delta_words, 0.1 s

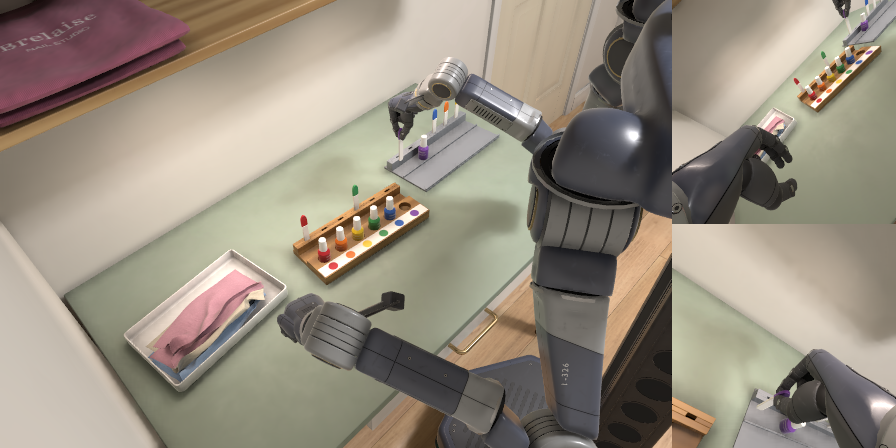R 98 753 1071, -5 100 7, -59 -9 80, 0, tips 15 39 124, 17 53 126, 7 45 63, -10 44 56, -22 42 51. L -92 737 475, -4 100 7, 47 9 -88, 21, tips 15 -28 124, 23 -65 125, 6 -65 125, -10 -40 66, -21 -39 59. Base. Camera 895, -6 70 71, 100 8 0

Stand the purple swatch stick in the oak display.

R left 16 up 1 near 35 cw 1t503521491i504478489m500499500r500500500l500500500 L right 0 open 1t500500500i500499500m500499500r500500500l501500499 B500500500
